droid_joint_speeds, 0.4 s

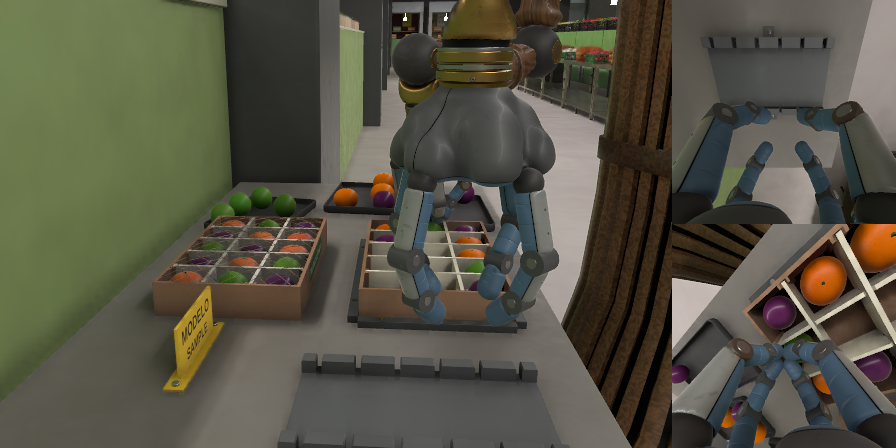R joints -9 -1 -22 97 0 -110 45, 405 -43 891, -22 -13 -97, 95 -26 -18, 8, tips 0 -15 177, 12 -1 176, -1 13 176, -15 0 177. L joints 66 72 -116 81 74 -63 47, 639 504 980, 0 0 -100, -92 -40 0, 55, tips 0 37 179, 37 0 179, 0 -37 178, -37 0 179. Torso joints 638. Camera 891 965 1195, -27 -92 -28, -96 28 0

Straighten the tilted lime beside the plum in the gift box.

[-0.01, 0.07, -0.01, -0.08, 0.03, 0.01, 0.03, 0.98, 0.000, -0.005, 0.005, 0.008, 0.000, 0.007, 0.001, 0.007, 0.007, -0.005, -0.002, 0.006, 0.00, 0.00, 0.00, 0.00, 0.00, 0.00, 0.00, 0.72, 0.000, 0.000, 0.000, 0.000, 0.000, 0.000, 0.000, 0.000, 0.000, 0.000, 0.000, 0.000, 0.000]
